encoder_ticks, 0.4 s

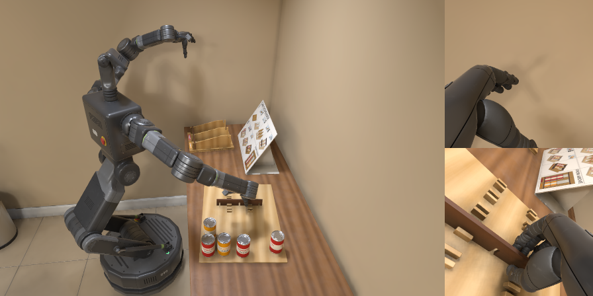R joints 71 93 -106 74 156 -49 -108, 330 -585 815, 13 -1 -99, 67 74 9, 18, tips 15 31 124, 21 63 125, 4 63 125, -13 63 121, -27 65 109. L joints 129 19 -83 83 54 -105 74, 547 109 1367, 45 21 -87, -79 -36 -50, 96, tips 15 12 123, 21 -106 124, 4 -106 125, -13 -107 122, -28 -104 102. Torso joints 296. Base. Camera -477 -1281 1843, 56 61 -56, 74 -68 1
2861,3107,846,2889,3826,1494,824,18,15,31,124,21,63,125,4,63,125,-13,63,121,-27,65,109,3515,2261,1101,2994,2662,855,2886,96,15,12,123,21,-106,124,4,-106,125,-13,-107,122,-28,-104,102,296,0,0,2048

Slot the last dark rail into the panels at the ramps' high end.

2861,3107,846,2890,3825,1495,824,10,15,35,124,21,59,125,4,58,125,-13,59,121,-27,60,109,3515,2261,1101,2994,2662,855,2886,96,15,12,123,21,-106,124,4,-106,125,-13,-107,122,-28,-104,102,296,0,0,2048
